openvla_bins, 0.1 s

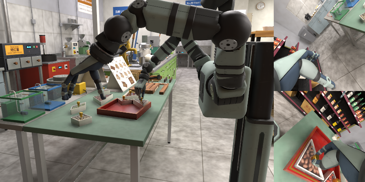R 26 42 1294, 1 97 25, -55 21 -81, 6, tips 13 26 104, 14 51 106, 5 38 53, -9 36 47. L -143 13 581, 0 97 24, 100 2 -8, 81, tips 13 10 103, 18 -89 104, 3 -89 105, -11 -90 102. Base. Camera 411, 0 -97 -23

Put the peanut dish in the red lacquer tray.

128 130 129 128 128 128 0 128 128 128 128 128 128 128 128 128 128 128 128 128 128 128 128 128 128 255 128 128 128 128 128 128 128 128 128 128 128 128 128 128 128
